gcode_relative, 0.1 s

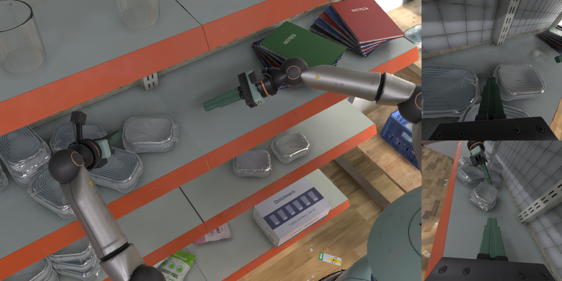R 618 32 1094, 43 78 -45, 89 -26 38, 0. L 683 267 1063, 56 -61 -56, -56 -78 29, 0. Camera 19 411 1847, 52 -34 -78, -54 -84 0

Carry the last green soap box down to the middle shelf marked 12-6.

T1 G91 G1 X-5.2 Y-0.2 Z-0.3 A-1.1 B-0.4 C0.8 S0.0
T2 G91 G1 X-2.9 Y-6.9 Z0.2 A0.3 B0.2 C-1.3 S0.8
